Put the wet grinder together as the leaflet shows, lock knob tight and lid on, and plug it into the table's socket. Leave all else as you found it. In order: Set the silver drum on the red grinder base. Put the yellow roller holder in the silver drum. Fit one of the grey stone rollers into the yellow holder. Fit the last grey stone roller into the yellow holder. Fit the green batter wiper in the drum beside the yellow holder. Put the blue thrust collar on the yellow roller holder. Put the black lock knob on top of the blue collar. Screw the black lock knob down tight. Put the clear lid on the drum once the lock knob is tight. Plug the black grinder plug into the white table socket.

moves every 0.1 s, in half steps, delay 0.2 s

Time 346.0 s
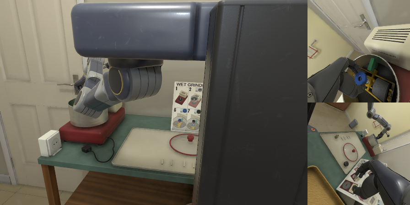C519 R632573478496595530400499492030t515524624i524569625m506569625r490540566l478539560e655525392 L413580503501600499582499443033t515479624i523430625m506430625r490457556l478458551e446556414

L504498498
hold
hold
hold
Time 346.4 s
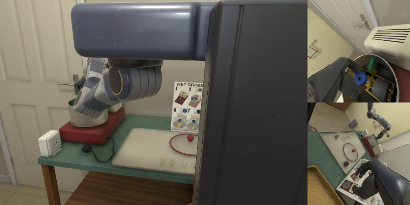C519 R632573478496595530400499492030t515524624i524569625m506569625r490540566l478539560e655525392 L414580503501600500582499443033t516478624i523430625m506430625r490457556l478458551e446556414

L501506498
L503514500503500500500
L503520500
L501522498
L501524496t502469490e500504497
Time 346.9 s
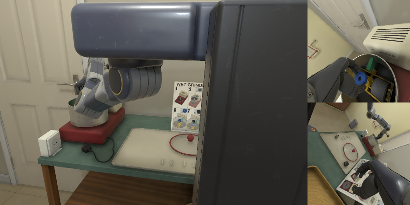C519 R632573478496595530400499492030t515524624i524569625m506569625r490540566l478539560e655525392 L414583503501600501582500443033t516478624i523430625m506430625r490457556l478458551e447558414

L501520496
L500512497
hold
hold
